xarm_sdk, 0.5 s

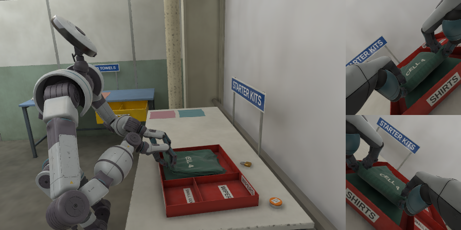R 506 -123 895, 39 0 -92, 91 19 38, 2, tips 27 49 152, 30 73 155, 6 70 154. L 500 66 893, 39 0 -92, -91 17 -38, 3, tips 18 -44 153, 29 -67 154, 6 -68 155. Base. Camera 418 -1310 1539, 10 95 -29, 99 -11 -4
right.set_servo_cartesian([505.9, -123.4, 895.2, 157.7, 4.4, 100.0])
right.set_gripper_position(14)
right.move_thumb(26.9, 49.3, 151.7)
right.move_index(29.7, 73.1, 154.5)
right.move_middle(5.6, 70.2, 153.6)
left.set_servo_cartesian([499.8, 65.6, 892.9, -157.5, 3.6, -99.1])
left.set_gripper_position(21)
left.move_thumb(17.5, -44.2, 152.9)
left.move_index(29.1, -66.8, 154.1)
left.move_middle(6.0, -68.2, 155.3)
base.move(0.0, 0.0, 0.0)

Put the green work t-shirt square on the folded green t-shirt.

right.set_servo_cartesian([495.6, -123.2, 885.9, 164.0, 3.3, 100.4])
right.set_gripper_position(0)
right.move_thumb(24.9, 72.2, 142.7)
right.move_index(29.2, 55.0, 147.4)
right.move_middle(5.9, 63.4, 150.4)
left.set_servo_cartesian([487.4, 65.8, 884.1, -163.8, 2.5, -99.5])
left.set_gripper_position(0)
left.move_thumb(24.4, -73.1, 141.9)
left.move_index(28.8, -49.8, 146.8)
left.move_middle(6.0, -57.1, 149.5)
base.move(0.1, 0.0, 0.0)
